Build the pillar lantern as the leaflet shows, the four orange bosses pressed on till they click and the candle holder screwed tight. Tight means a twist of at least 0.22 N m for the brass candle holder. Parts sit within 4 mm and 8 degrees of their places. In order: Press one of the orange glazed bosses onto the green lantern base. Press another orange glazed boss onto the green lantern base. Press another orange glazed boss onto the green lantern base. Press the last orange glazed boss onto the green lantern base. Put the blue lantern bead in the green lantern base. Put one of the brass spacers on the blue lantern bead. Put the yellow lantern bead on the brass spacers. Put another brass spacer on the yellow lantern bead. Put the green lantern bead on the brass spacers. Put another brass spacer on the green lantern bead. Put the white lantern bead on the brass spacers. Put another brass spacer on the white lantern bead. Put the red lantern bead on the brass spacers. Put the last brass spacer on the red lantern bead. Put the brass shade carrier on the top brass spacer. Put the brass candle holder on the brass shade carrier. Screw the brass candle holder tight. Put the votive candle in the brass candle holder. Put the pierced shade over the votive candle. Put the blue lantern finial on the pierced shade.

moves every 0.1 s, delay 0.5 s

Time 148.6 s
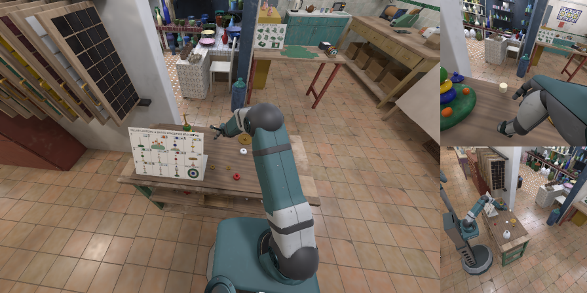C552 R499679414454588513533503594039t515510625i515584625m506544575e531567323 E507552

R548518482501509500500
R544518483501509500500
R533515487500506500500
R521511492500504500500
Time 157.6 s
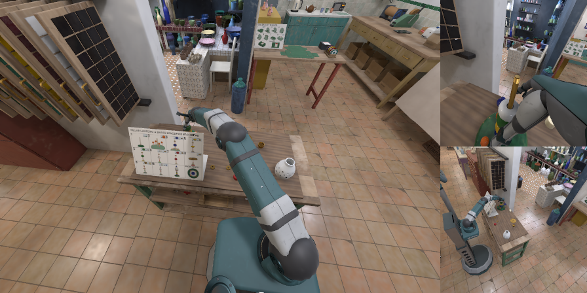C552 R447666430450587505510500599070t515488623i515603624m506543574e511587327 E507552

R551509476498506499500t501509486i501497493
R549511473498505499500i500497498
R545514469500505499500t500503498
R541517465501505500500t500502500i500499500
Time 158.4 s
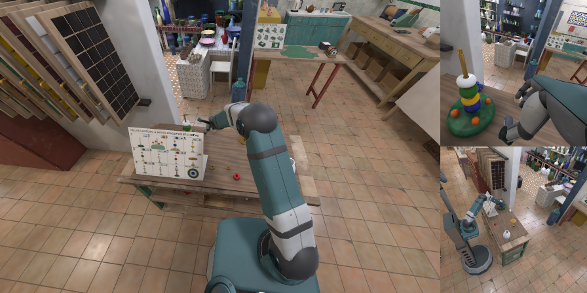C552 R482667414453588509524503597027t516517606i516576607m506543574e525565319 E507552

R501536457500497500500
R498536457500497500500
R497536460500497500500i500501501
R496535464500497500500
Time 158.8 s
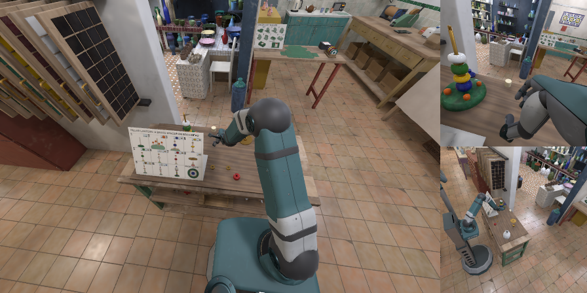C552 R495677397452587513528500596023t516520606i516574607m506543574e529559315 E507552

R496527474500497500500
R497518485
R499509493
R499503498
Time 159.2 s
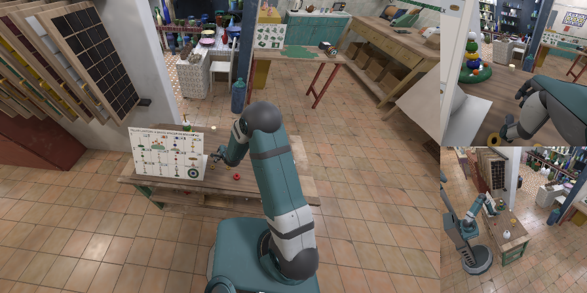C552 R495694376452587512523500597024t516520606i516575607m506543574e525565319 E507552

hold
hold
hold
hold
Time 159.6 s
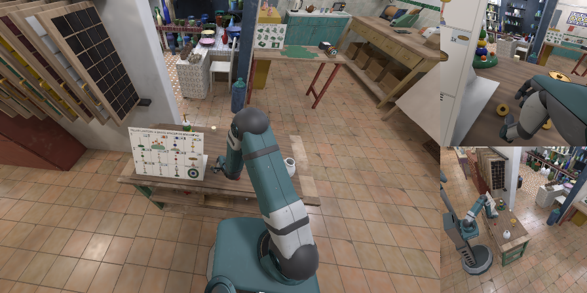C552 R494702368451587510520500598024t516520606i517575608m506543574e522571322 E507552

R498502502500500500500
R495504503500499500500
R492507504
R490510505500498500500
R491512504
R493512503500499500500t501504500i501495500
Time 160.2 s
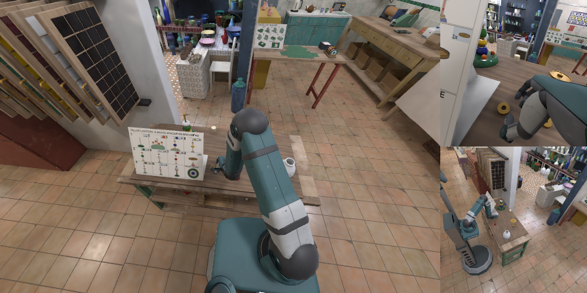C552 R494703368451587510520500598024t516520606i517575608m506543574e521571323 E507552

R496510502
R498508501i500495500
Ri500495500
R500501500t500502500i500495500
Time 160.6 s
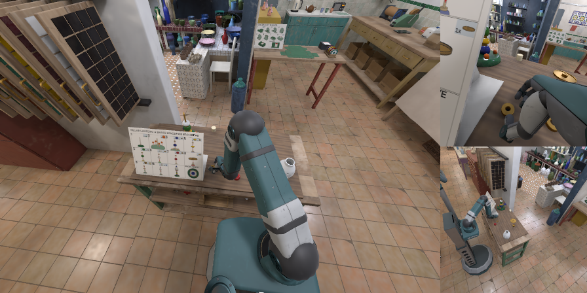C552 R490706370451587509518500598024t516520606i517575608m506543574e519576325 E507552

Rt500503500i501495500
Rt499499500i500499500
Rt500501499i501498498m500500499
Rt500504498i501495497m500500497
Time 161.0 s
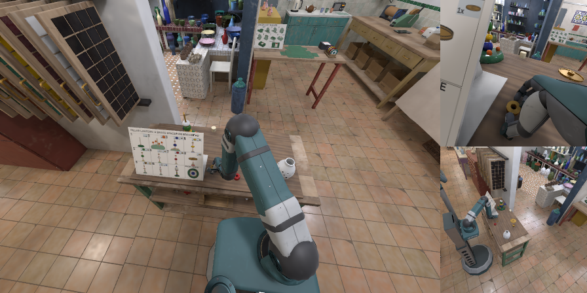C552 R489710371451587509517500598018t517523606i517569608m506543574e518579326 E507552

Rt500506498i501494497
Rt500504499i500495498m500500497
R500499501t500502500i500496499m500500497
R500493502t500501500m500500497
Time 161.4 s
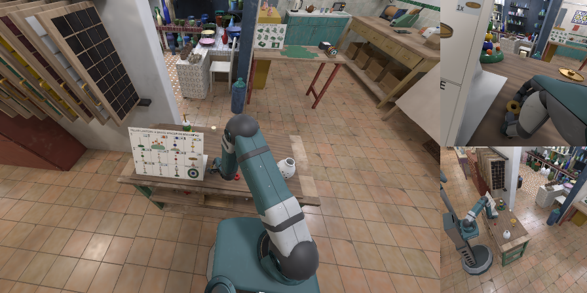C552 R489710371451587509518500598016t517524606i517566608m506543574e518579326 E507552

R501485505m500500497
R503473513500501500500m500500497
R504462522500503500500
R505457529500503500500
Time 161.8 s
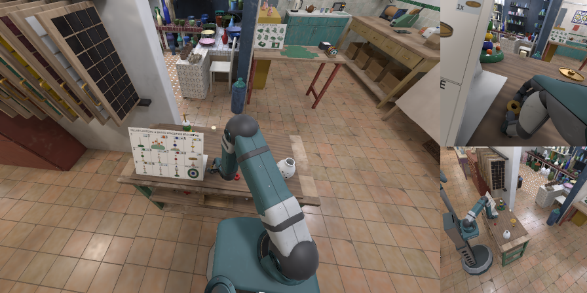C552 R489711371451587509518500598014t517526606i517566607m506543571e518579326 E507552

R505457532500503500500m500501499
R504457534500503499500
R503457535
R499458536500502499500
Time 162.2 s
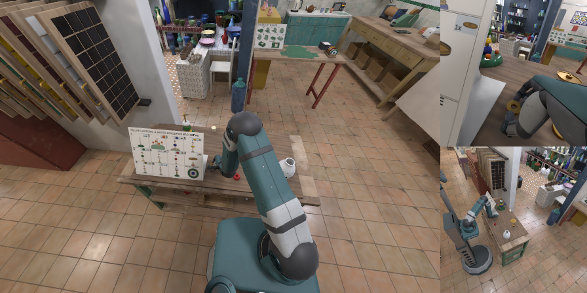C552 R489704374451587509518500598014t518526606i517566608m506543567e520574324 E507552

R494459535
R486460533500500500500
R479460530500498500500
R473461526500497500500
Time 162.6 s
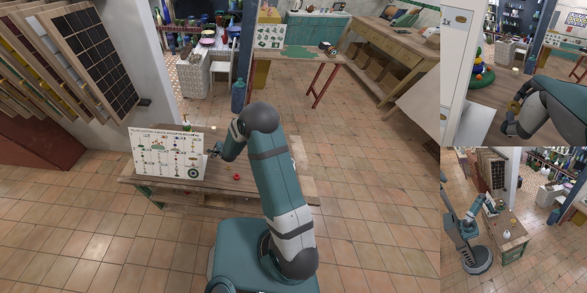C552 R491686387452587511523500597015t518526607i517566608m506544566e526562317 E507552

R469461524501497500500t500503498i501495498m500500499
R468461523501497500500i501494498m500500498
R468462522501497500500t499504498
R465465523500497500500t499504498i501493497
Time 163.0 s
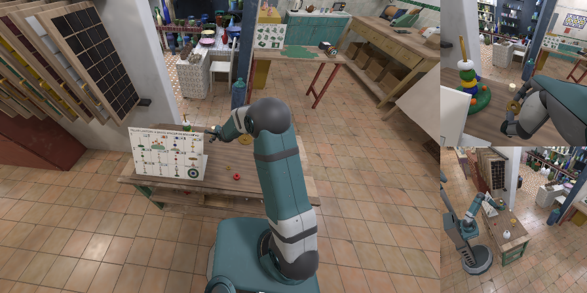C552 R488668402452587512524500597015t518526607i517566608m506544566e528557313 E507552

R463470524500497500500t499505498i501492497m500501499
R463483524501497501500t500505498
R467497523501497501500
R476507516
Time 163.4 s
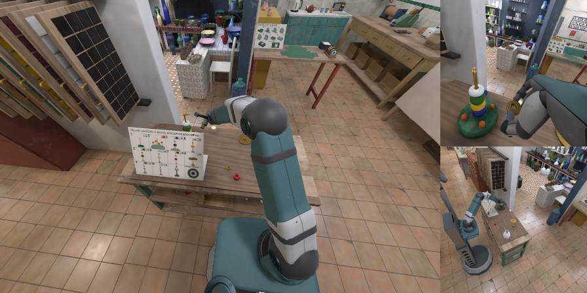C552 R474649414452587509519500598014t518526606i517567608m506544564e524558312 E507552

R487512508t500506498i501491497
R496508503t500505498i501492497
Rt500503499i501495498
R500500500t500502499
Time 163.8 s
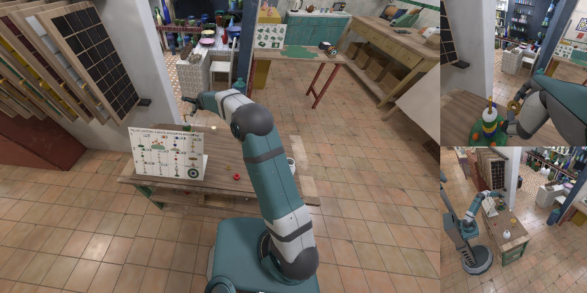C552 R460639424451587507514500599014t517527606i517567608m506545563e520564316 E507552

Rm500499501
R499500500m500499502
R495500501500499500500
R490501503
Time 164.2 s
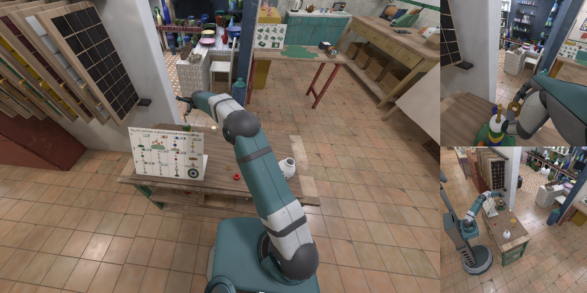C552 R453642428451587506512500599014t517527607i517565608m506545563e516572320 E507552

R485502504500498500500
R482502505
R486503504501498500500
R492505502
